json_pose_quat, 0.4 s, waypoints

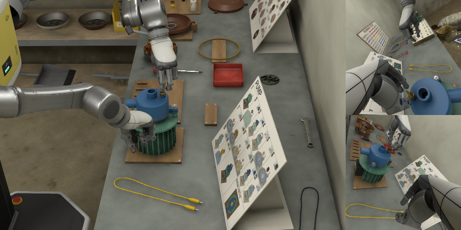R 582 -328 225, 0 0 -100, 71 70 0, 9, tips 16 32 134, 17 69 136, 7 47 81, -11 44 71. L 632 -47 248, 0 1 -100, -39 92 1, 20, tips 16 -32 134, 25 -68 135, 6 -69 135, -11 -43 71. Base. Camera 798 -1569 1246, -7 80 -59, 100 6 -4
{"right": {"position": [0.582, -0.328, 0.225], "rotation": [0.001, -0.384, -0.923, -0.002], "gripper": 0.009, "thumb": [0.016, 0.032, 0.134], "index": [0.017, 0.069, 0.136], "middle": [0.007, 0.047, 0.081], "ring": [-0.011, 0.044, 0.071]}, "left": {"position": [0.632, -0.047, 0.248], "rotation": [0.002, -0.201, 0.980, 0.006], "gripper": 0.020, "thumb": [0.016, -0.032, 0.134], "index": [0.025, -0.068, 0.135], "middle": [0.006, -0.069, 0.135], "ring": [-0.011, -0.043, 0.071]}, "base": [0.000, 0.000, 0.000]}

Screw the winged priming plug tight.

{"right": {"thumb": [0.015, 0.033, 0.134], "index": [0.016, 0.069, 0.136], "ring": [-0.011, 0.044, 0.070]}, "left": {"position": [0.630, -0.047, 0.248], "rotation": [0.001, -0.523, 0.852, 0.000], "gripper": 0.014, "thumb": [0.016, -0.036, 0.134], "index": [0.025, -0.064, 0.135], "middle": [0.006, -0.066, 0.135]}}
